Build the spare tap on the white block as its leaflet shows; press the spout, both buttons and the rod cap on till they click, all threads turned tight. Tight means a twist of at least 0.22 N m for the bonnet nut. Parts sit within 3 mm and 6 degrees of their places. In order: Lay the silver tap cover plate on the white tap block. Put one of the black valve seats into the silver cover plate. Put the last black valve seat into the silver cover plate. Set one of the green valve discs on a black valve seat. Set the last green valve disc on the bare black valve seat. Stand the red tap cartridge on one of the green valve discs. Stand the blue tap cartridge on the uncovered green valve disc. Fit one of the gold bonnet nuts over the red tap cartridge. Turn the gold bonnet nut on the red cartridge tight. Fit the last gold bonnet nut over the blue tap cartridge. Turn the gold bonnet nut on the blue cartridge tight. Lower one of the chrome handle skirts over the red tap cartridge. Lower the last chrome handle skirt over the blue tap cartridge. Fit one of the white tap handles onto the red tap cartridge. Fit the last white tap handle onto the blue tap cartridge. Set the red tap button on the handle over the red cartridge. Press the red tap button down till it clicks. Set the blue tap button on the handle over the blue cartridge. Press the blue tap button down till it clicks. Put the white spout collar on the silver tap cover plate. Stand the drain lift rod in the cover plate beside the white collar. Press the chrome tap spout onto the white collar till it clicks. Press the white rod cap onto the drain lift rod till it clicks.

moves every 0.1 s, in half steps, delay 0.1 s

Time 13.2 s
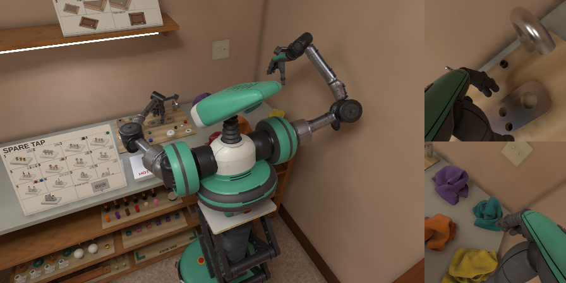C541 R576633520500600500460500592096t515488623i521606624m504606625r487607622l472604602e636641459 L424718557500600500537500407071t515496625i524411626m506410625r490460566l479461560e416667450

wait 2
L499504499
L496510499500498500500
L494520497500496500500
L497526497
L499526499
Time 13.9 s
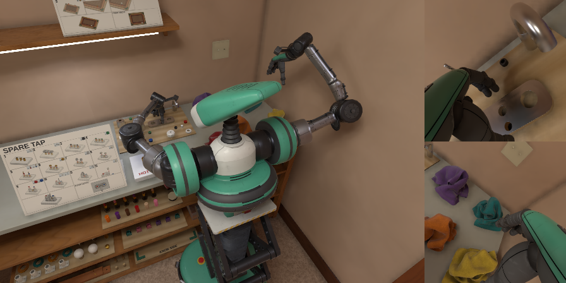C541 R576633520500600500460500592096t515488623i521606624m504606625r487607622l472604602e636641459 L423720557500600500539500408071t515496625i524411626m506410625r490460566l479461560e415669450

L500520500
L500514500
L501510499
hold
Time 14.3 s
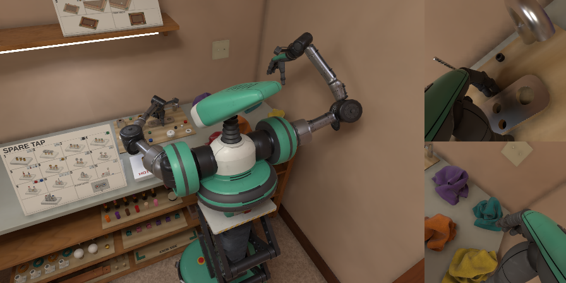C541 R576633520500600500460500592096t515488623i521606624m504606625r487607622l472604602e636641459 L423724557500600500539500408071t515496625i524411626m506410625r490460566l479461560e416671450

hold
Lt500496500i500504500m500505500
hold
Lt500496500
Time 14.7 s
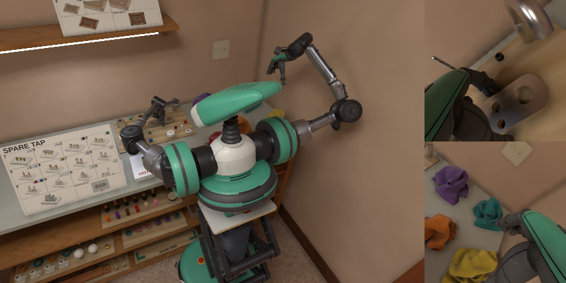C541 R576633520500600500460500592096t515488623i521606624m504606625r487607622l472604602e636641459 L423725557500600500539500408068t515494625i524412626m506411625r490460566l479461560e416671450

Lt500496500i500504500m500505500
Li500504500m500505500
Lt500496500i500504500m500505500
Lt500496500i500504500m500505500
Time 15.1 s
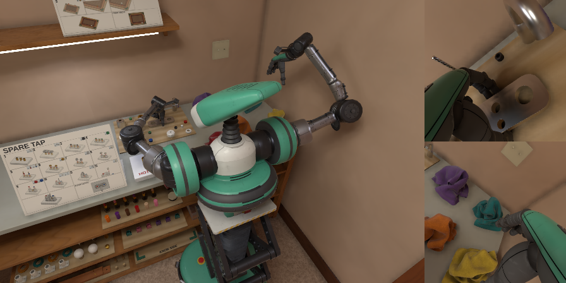C541 R576633520500600500460500592096t515488623i521606624m504606625r487607622l472604602e636641459 L423725557500600500539500408058t515490625i524416626m506418625r490460566l479461560e416671450

Lt500501500i500504500m500500501
Li500505500m500499500
Li500505500m500499500
Lt500494500i500501500m500503500l500500499
Lt501485499i499504500m500507499r500500498l500500498
Lt501477497i499508499m500511498r500500497l501500497
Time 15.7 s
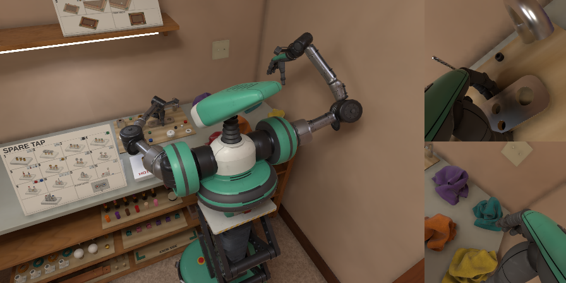C541 R576633520500600500460500592096t515488623i521606624m504606625r487607622l472604602e636641459 L423725557500600500539500408056t515490625i524419626m506418625r490460565l479461559e416671450

Lt501478497i499510499
Lt501478496i499512498m500513497r500500497l501499497
Lr500500497
L500500500l500500498
L500496500t501478497i499512499r500500497l500500498
L500490500500502500500
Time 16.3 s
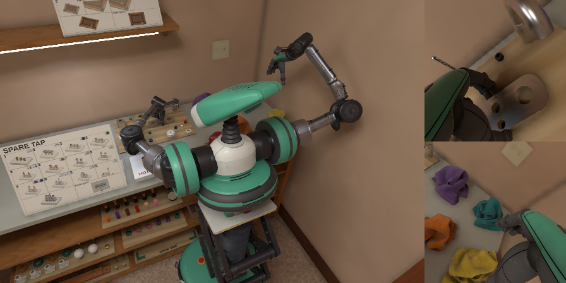C541 R576633520500600500460500592096t515488623i521606624m504606625r487607622l472604602e636641459 L423725557500600500539500408054t515488624i524419625m506419625r490460561l479460555e416671450

L500482500500504500500r500499497l500499498
L500474500500510500500
L500472500500518500500e493484493
L500468500501526499500t501477497i499511499r499499498l500499498
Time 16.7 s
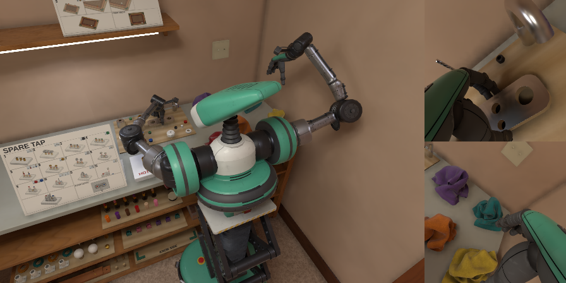C541 R576633520500600500460500592096t515488623i521606624m504606625r487607622l472604602e636641459 L423721557500600500534500406054t515489624i524420625m507420625r491459558l479459553e415669449

L499462499501532499500
L500456500501538499500
L500452500500542500500m499511498r500498499
L500448497500548500500
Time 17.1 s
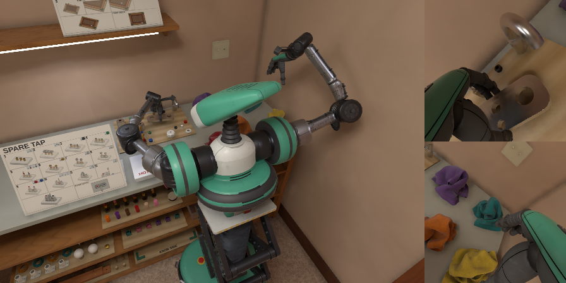C541 R576633520500600500460500592096t515488623i521606624m504606625r487607622l472604602e636641459 L423714557500600501511501401054t515489624i524420625m507420625r490458556l478458551e413667448

L501442496500552500500
L500436494501558499500
L503432491501562499500
L505438477503564500500
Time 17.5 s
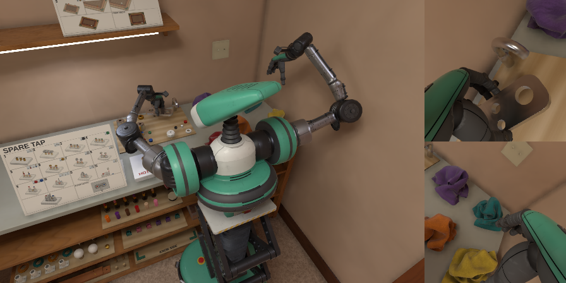C541 R576633520500600500460500592096t515488623i521606624m504606625r487607622l472604602e636641459 L423704556500600501479501402054t515489624i524419626m506419625r490457556l478458551e414666449

L509448462501564501500
L509464447500564500500e497486494
L510482438500564500500
L510496432500564500500
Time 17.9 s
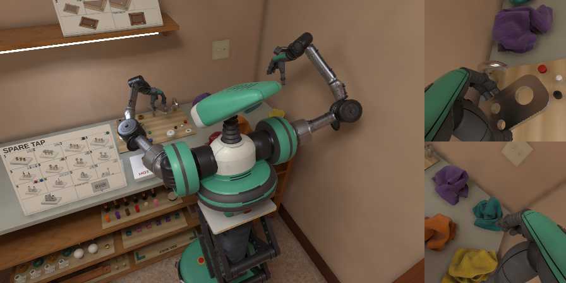C541 R576633520500600500460500592096t515488623i521606624m504606625r487607622l472604602e636641459 L425693548501600502435502424054t515489624i524419626m506419625r490457556l478458551e415662450

L514502430500566500500
L514500430500566500500
L514502430499564499500
L510502429497564500500
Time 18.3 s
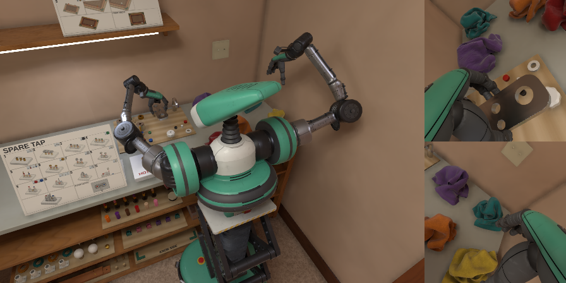C541 R576633520500600500460500592096t515488623i521606624m504606625r487607622l472604602e636641459 L427693536502600502410503456054t515489624i524419626m506419625r490457556l478458551e413664448

L506504428497564500500e493500490
L499504429499564499500
L491506431499564499500
L486508431499564501500
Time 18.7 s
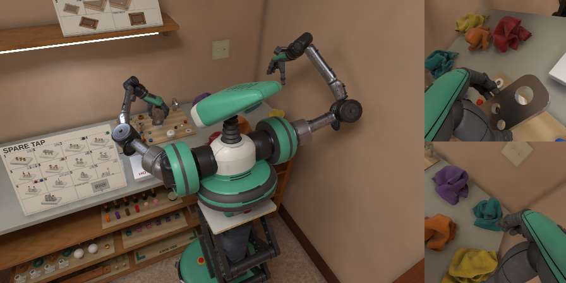C541 R576633520500600500460500592096t515488623i521606624m504606625r487607622l472604602e636641459 L428693521504600501400503505054t515489624i524419626m506419625r490457556l478458551e411665445

L482510432499564501500e488490486
L477508434499566501500e485458481
L475508434497564500500e485430475
L475508434497564500500e490418473
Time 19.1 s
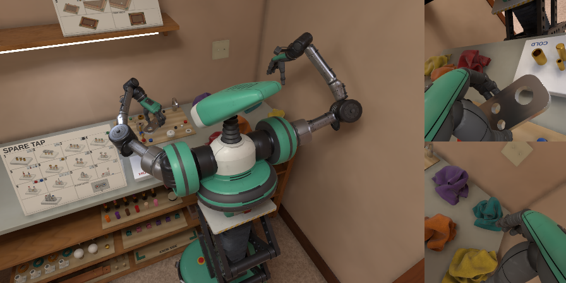C541 R576633520500600500460500592096t515488623i521606624m504606625r487607622l472604602e636641459 L425694509503600501410503543054t515489624i524419626m506419625r490457556l478458551e409663443

L473510433497562500500e494418472
L475510437497560500500e498428473
L478508442497552500500e501444476
L482510452497544500500e501460482
